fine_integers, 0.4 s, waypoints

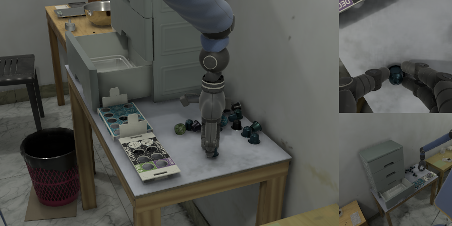R 783 -392 16, 0 0 -100, 50 87 0, 19, tips 0 -21 176, 15 19 177, -15 22 178. Base. Camera 224 -1342 695, 37 81 -46, 91 -42 0
78258,-39170,1575,-8154,-30325,11,1912,0,-2137,17586,1517,1873,17685,-1517,2177,17771,0,0,0

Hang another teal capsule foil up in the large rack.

77925,-38635,9870,-8567,-30296,-339,465,0,-1893,17511,1517,1882,17684,-1517,1872,17674,3,5,0
